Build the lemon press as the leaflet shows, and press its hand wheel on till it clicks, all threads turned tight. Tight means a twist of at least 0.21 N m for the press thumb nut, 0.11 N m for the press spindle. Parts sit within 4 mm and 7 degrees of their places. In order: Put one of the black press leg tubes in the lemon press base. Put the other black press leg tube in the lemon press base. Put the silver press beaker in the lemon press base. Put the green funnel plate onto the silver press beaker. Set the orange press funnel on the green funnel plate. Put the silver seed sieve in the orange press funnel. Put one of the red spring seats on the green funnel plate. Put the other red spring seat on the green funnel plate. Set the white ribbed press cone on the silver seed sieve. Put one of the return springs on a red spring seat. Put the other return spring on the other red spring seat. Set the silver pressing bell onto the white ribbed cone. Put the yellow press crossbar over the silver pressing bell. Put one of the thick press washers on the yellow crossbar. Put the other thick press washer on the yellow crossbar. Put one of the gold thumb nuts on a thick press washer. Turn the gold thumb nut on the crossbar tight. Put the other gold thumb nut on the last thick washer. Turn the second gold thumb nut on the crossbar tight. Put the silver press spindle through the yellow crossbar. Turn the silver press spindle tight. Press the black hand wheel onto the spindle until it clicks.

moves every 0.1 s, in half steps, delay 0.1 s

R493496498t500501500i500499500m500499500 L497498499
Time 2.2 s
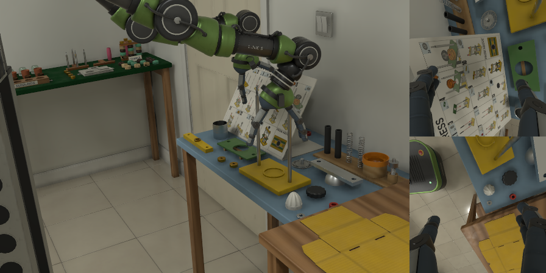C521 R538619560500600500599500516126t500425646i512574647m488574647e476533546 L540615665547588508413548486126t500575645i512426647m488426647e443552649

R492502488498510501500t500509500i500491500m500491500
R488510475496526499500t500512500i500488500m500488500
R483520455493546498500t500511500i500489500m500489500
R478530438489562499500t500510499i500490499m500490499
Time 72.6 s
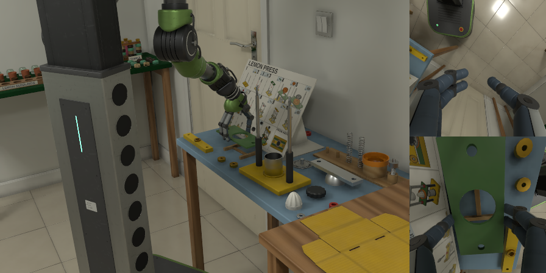C521 R517657670501600498415500447078t500453645i512548647m488548647e474557593 L392589735500600500413500550032t500525646i512476646m488476646e381556648

R439434493499474498500
R421416490500466500500
R410404487500462500500
R405396487498460501500
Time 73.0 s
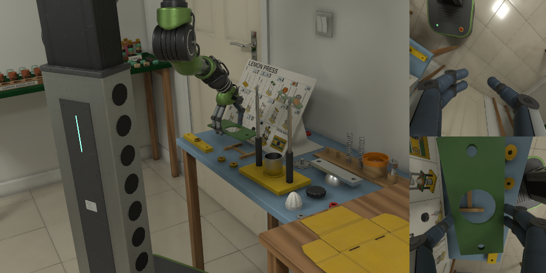C521 R509649669502600498422500437078t500453645i512548647m488548647e473555584 L392589735500600500413500550032t500525646i512476646m488476646e381556648

R403394485498458501500
R401394488498458501500
R401394486498456501500
R401394486498456501500
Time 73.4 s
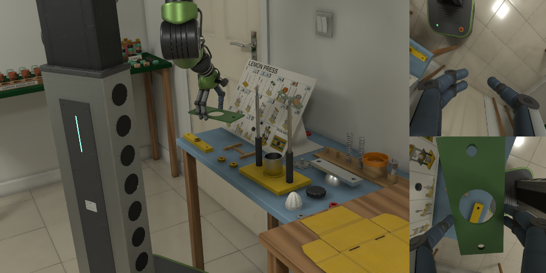C521 R494632667503600498438500421078t500453645i512548647m488548647e480551572 L392589735500600500413500550032t500525646i512476646m488476646e381556648

R401394486500458500500
R401394488500458500500
R401394486500458500500
R400394488498458501500
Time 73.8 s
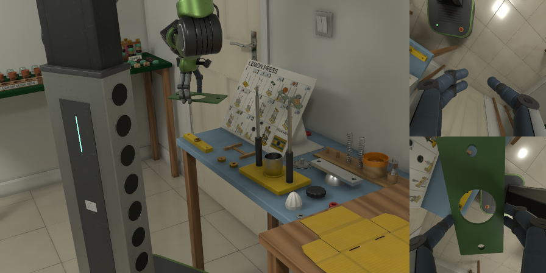C521 R478615665504600499458501409078t500453645i512548647m488548647e493549568 L392589735500600500413500550032t500525646i512476646m488476646e381556648

R400394488498458501500
R401398488498458501500
R410404487498460501500
R425420489497468499500
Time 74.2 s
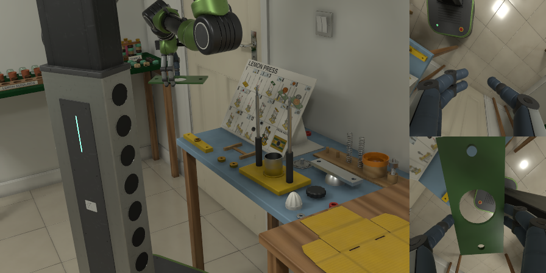C521 R463599663505600499481500402078t500453645i512548647m488548647e503549574 L392589735500600500413500550032t500525646i512476646m488476646e381556648

R443438491500476500500
R465462495500486500500
hold
R493492498
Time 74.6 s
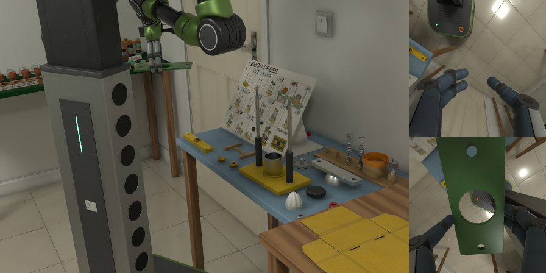C521 R453588662505600500496500400078t500453645i512548647m488548647e505552582 L392589735500600500413500550032t500525646i512476646m488476646e381556648

hold
hold
hold
B501499497
B503495486
